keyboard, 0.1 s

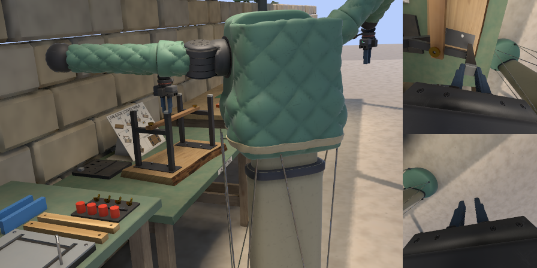R 865 270 2207, 0 100 0, 68 0 73, 22. L -191 416 1949, 0 100 0, 87 0 -49, 24. Base. Camera 1491, -2 27 96, 100 6 0

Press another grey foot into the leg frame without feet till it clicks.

L> f3 x24
